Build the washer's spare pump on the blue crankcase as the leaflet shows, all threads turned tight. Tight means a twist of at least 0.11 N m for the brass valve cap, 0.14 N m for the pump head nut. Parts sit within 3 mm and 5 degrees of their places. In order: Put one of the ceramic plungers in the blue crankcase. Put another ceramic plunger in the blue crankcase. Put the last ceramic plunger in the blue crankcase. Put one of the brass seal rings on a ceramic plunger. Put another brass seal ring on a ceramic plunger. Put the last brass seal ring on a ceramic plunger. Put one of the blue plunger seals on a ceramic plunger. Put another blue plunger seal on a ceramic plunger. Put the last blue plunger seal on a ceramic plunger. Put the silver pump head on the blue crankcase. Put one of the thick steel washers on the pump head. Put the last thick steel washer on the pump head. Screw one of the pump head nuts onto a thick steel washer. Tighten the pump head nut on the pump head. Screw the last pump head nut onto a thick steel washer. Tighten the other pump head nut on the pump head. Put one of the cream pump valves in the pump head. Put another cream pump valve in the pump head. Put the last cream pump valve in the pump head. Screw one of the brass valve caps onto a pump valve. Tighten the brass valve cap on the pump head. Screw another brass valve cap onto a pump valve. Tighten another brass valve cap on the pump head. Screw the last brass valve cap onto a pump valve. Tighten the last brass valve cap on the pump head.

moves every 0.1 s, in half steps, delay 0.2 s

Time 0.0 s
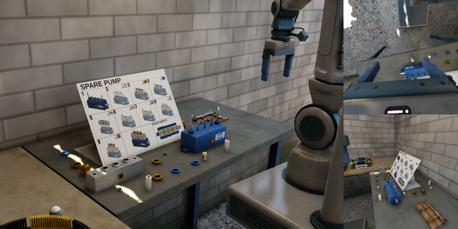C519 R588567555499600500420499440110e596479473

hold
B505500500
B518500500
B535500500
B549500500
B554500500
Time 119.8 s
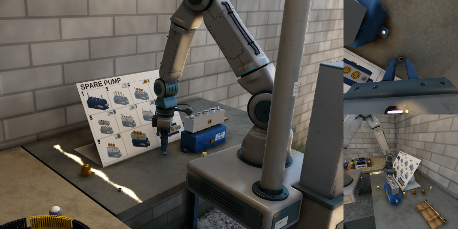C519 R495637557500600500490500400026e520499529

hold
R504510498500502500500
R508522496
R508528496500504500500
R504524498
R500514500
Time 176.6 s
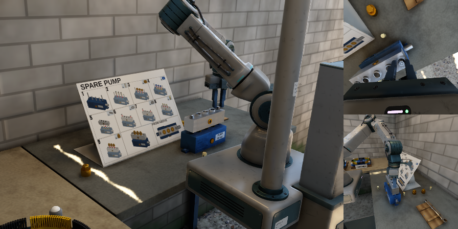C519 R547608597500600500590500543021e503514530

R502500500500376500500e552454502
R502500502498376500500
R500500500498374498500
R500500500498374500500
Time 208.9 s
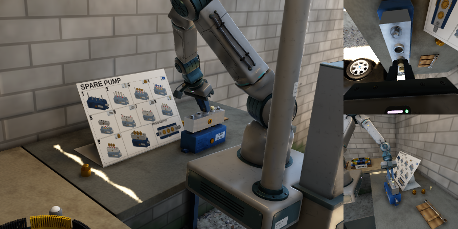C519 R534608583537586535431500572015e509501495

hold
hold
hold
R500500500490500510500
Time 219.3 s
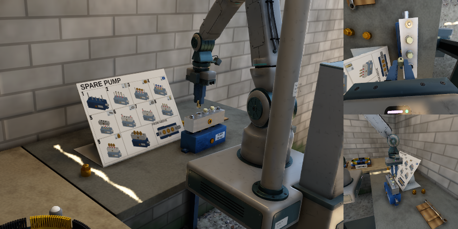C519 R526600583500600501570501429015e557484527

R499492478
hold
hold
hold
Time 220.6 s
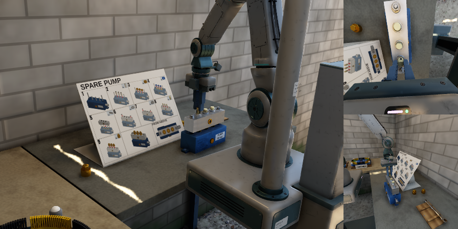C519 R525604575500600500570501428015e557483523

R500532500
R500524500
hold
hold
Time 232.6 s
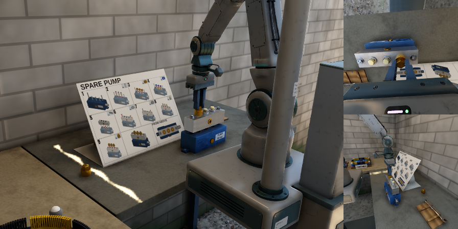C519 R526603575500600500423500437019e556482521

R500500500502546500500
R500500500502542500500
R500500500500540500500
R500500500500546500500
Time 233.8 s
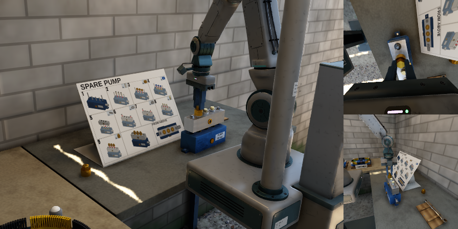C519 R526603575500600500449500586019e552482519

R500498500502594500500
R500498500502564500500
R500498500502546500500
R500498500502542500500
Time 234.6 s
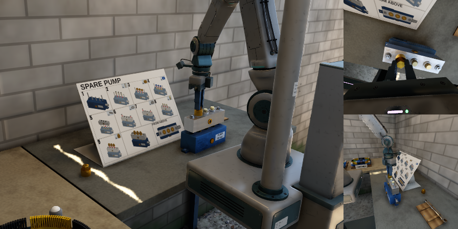C519 R526603575500600500547500588019e549483518

R500498500502588500500
R500498500502564500500e477502485
R500498500502546500500e455506474
R500498500502540500500e434514465
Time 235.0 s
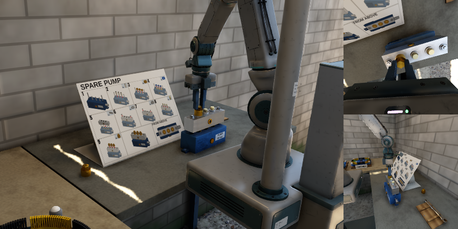C519 R526603575500600499587500549019e548483517

R498496500502530500500e442514469
R498496500502516500500
hold
hold
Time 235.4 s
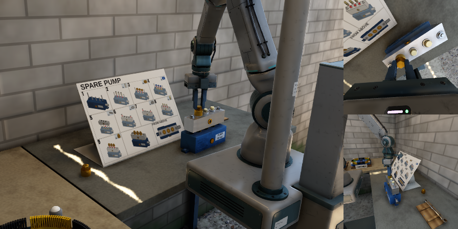C519 R526603575500600499597500526019e537485512

R500496500502500500510
R500496500502500500509
hold
hold
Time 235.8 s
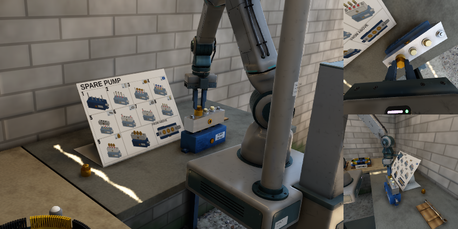C519 R526603575500600500597500524029e536486511

R500500502500492500500
R500500500500460500500e496502498
R500500500500422500500
R500502498500394498500
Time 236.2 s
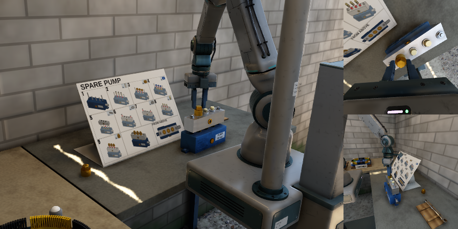C519 R525603575500600500596500528028e537485511

R502502500498382498500
R502500502498376498500
R500500502498374500500
R500500500500374500500
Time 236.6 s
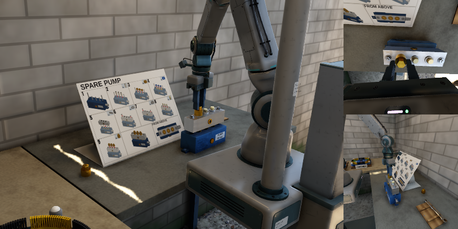C519 R526603575500600500553500585028e540484512

R500500498500376500500
R500500500500376498500
R500500500498374498500
R500500500498374498500
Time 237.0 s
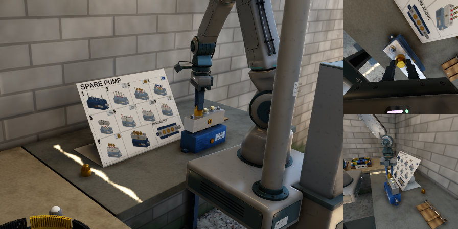C519 R525603575500600501470499595028e545483515

R500500500498374500500
R500500500500376500500
R500500500500376500500
R500500500498374498500
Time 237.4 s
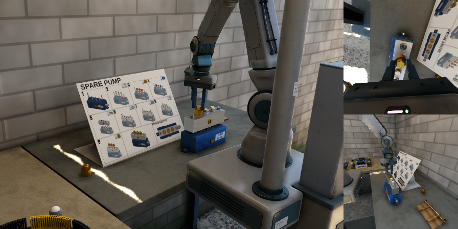C519 R526603575500600500408500539028e549483517

R500500500498374498500
R500500500498374500500
R502500500500376500500
R502500500500374500500
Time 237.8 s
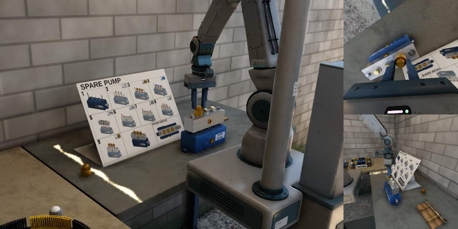C519 R525603575500600500410500456028e551482519

R500500500500374500500
R498500500500374500500
R500500500500376498500
R500500500500374498500
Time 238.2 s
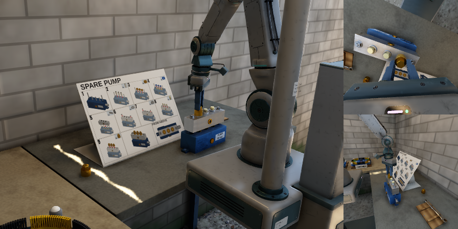C519 R526603575500600500476500403028e553482520

R500500500500374500500
R500500500498374500500
R500500500500376500500
R500500500500374500500
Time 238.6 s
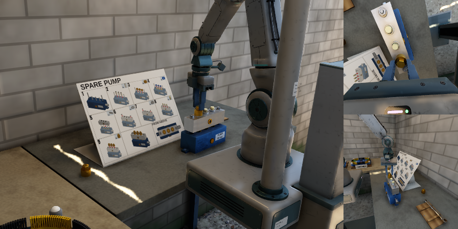C519 R526603575500600500558500418028e555482521

R500500500500376500500e502500500
R500500500500386498500
R498500500500404500500
R500500500500442500500
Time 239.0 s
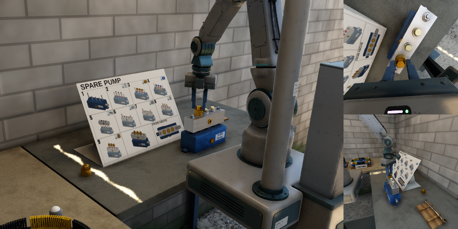C519 R526603575500600500599500490028e557482522

R502500500500476500500
hold
hold
hold
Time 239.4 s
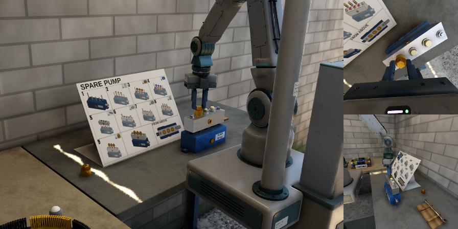C519 R526603575500600500597500525028e557482522

R500498500500502500481
hold
R500500500500500500500
hold
R500500500500520500500
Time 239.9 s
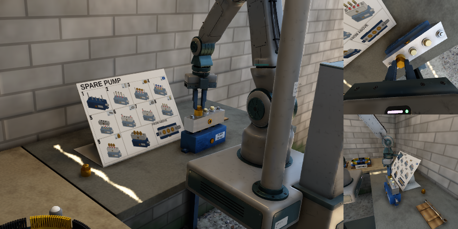C519 R526603575500600500597500524019e557482522

R500500500500558500500
R500500500500594500500
R500500500500614502500
R500500500500622502500
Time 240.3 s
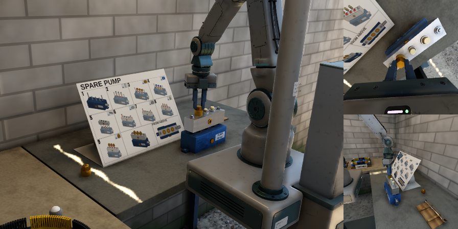C519 R526603575500600500600500509019e557482522

R500500500502626500500
R500500500502626500500
R500500500502626500500
R500500500500626502500
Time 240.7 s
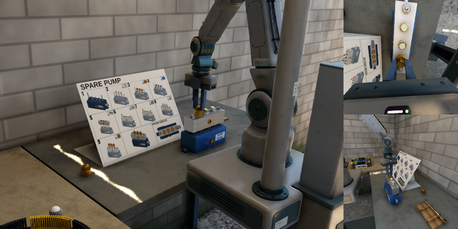C519 R526603575500600500575500434019e555482521

R500500500502626502500
R500500500502626500500
R500500500502626500500
R500500500502626500500
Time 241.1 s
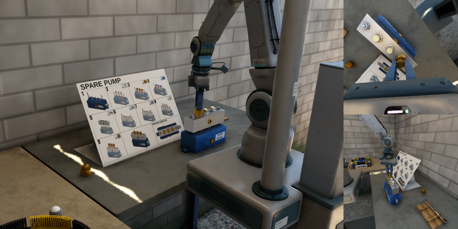C519 R526603575500600500498500400019e554482520

R500498500502626500500
R500498500502626500500
R500498500502624500500
R500498500502608500500
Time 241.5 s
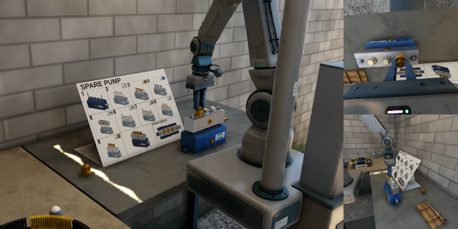C519 R526603575500600500423500437019e552482519

R500498500502578500500
R500498500502554500500
R500498500502542500500
R500498500502540500500
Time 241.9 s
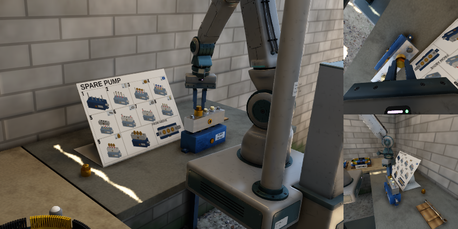C519 R526603575500600500400500504019e550483518

R500498500502540500500e492500492
R500498500502558502500
R500498500502590502500
R500498500502614502500
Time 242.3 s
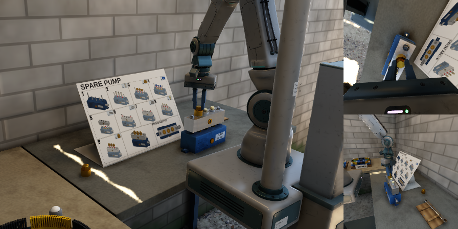C519 R526603575500600500406500533019e549483518

R498498500502624502500
R498498500502608502500
R498498500502578502500
R498498500502554500500
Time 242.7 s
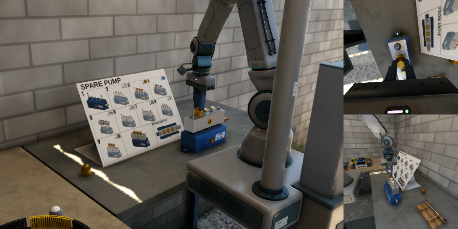C519 R526603575500600500449500586019e547483516

R498498500502544500500
R498498500502540502500
R498498500502540502500
R498498500502558502500
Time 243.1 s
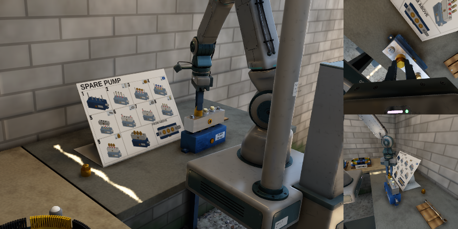C519 R526603575500600500492500600019e545483516

R498498500502590502500
R498498500502614502500
R498496500502624502500
R498496500502606502500e471506483
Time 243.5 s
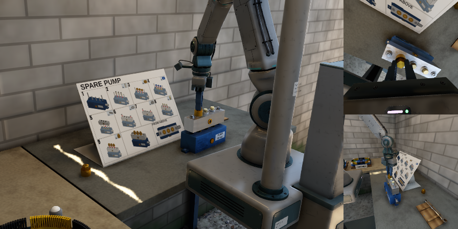C519 R526603575500600500533500594019e543484514

R498496500502570500500
R498496500502542500500
R498496500502532500500e485504489
R498496500502530500500e477508485
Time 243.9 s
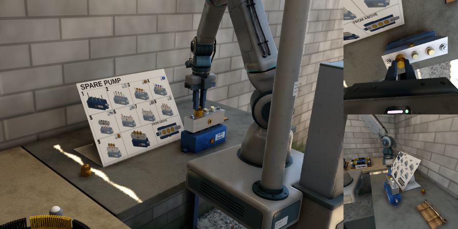C519 R526604575500600500587500550019e537485512

R498496500502530500500e471510483
R498496500502524500500
hold
Re496502494
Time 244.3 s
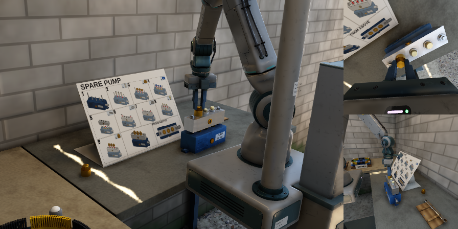C519 R526604575500600500595500530019e533487510

hold
hold
R500500500500500500500
hold
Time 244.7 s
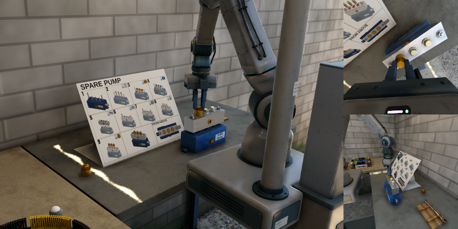C519 R526604575500600500597500525019e531487509

hold
hold
R500500500500500500510
R500500500500500500509
R500500500500496500500
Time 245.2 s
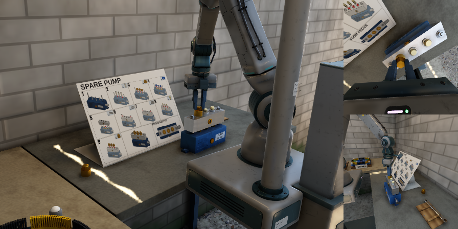C519 R526604575500600500597500524019e531487509

R500498500500466500500e502500498
R500496500500430500500
R500496500500398500500
R500498500500384500500
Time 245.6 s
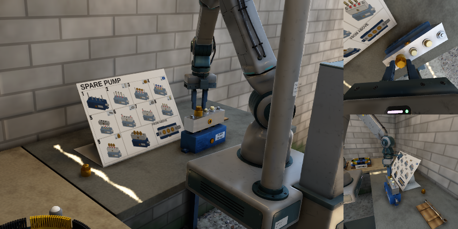C519 R526604575500600500595500531028e531487509

R502500500498376498500
R500502500498374498500
R500500502498374498500
R500500500500376500500
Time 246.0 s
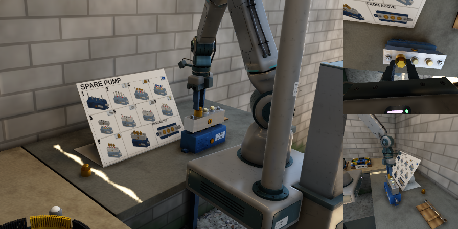C519 R526603575500600500547500588028e538485512

R500500500500376500500
R500500498498376500500
R500500500498374498500
R500500500498374498500
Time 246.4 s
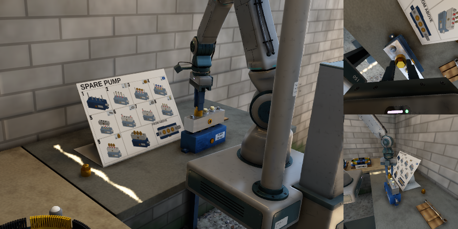C519 R526603575500600501464499593028e544483515

R500500500500374500500
R500500500500376500500
R502500500500376500500
R500500500498374498500
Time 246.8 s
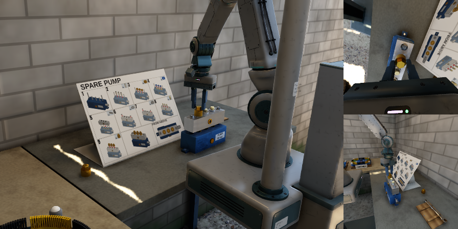C519 R525603575500600500406500533028e548483517

R500500500498374498500
R500500500500374498500
R500500500500376500500
R500500500500374500500
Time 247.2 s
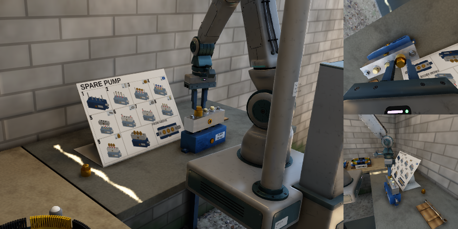C519 R525603575500600500414500450028e551483519

R500500500498374500500
R500500500500374498500
R500500500500376498500
R500500500500376500500
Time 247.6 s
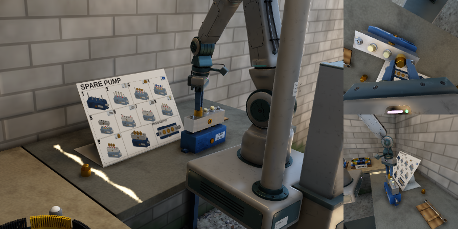C519 R525603575500600500482500402028e553482520

R502500500498374500500e502500504
R502500500500374500500
R500500500500374500500
R500500500500376500500
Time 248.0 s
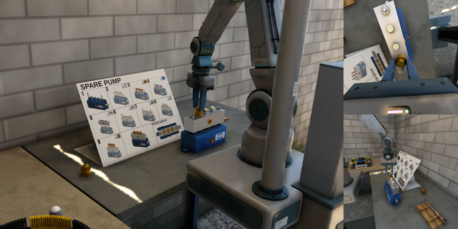C519 R526603575500600500563500422028e555482521

R500500502500384500500
R500500500500398500500
R500500500500434500500
R500500500500470500500
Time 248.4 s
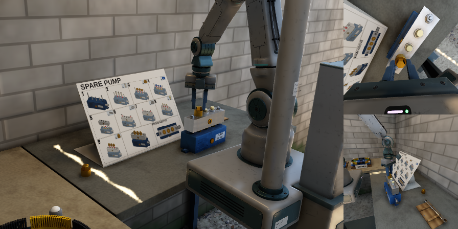C519 R526603575500600500600500495028e556482522

hold
hold
hold
R500500500500500500481
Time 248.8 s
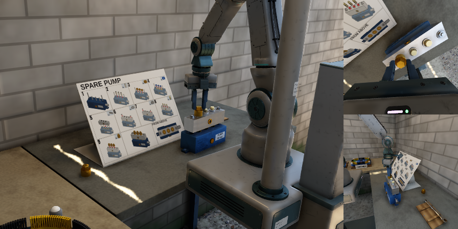C519 R526603575500600500597500525028e557482522

hold
hold
hold
R500500500500516500500
R500500500500554500500
